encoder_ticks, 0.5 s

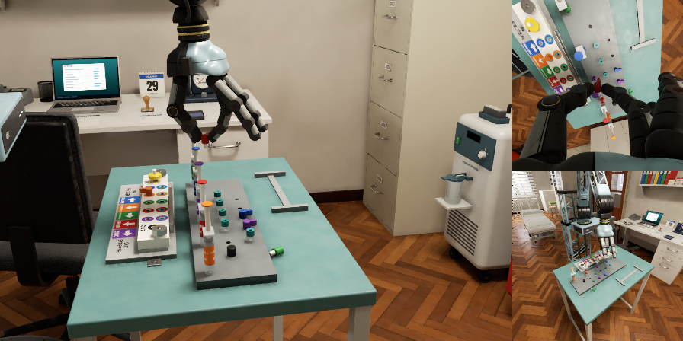R joints 32 18 7 119 -4 40 6, 566 -244 192, 6 -3 -100, 88 -46 6, 11, tips 0 -18 176, 30 108 170, 0 16 178, -30 108 169. Torso joints 523. Camera 394 -1228 466, 25 91 -34, 96 -27 -1
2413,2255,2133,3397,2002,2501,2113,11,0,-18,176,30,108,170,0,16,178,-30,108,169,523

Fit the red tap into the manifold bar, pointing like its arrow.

2573,2228,2266,3451,2000,2495,1586,0,0,-16,175,30,108,169,0,11,176,-30,108,169,522
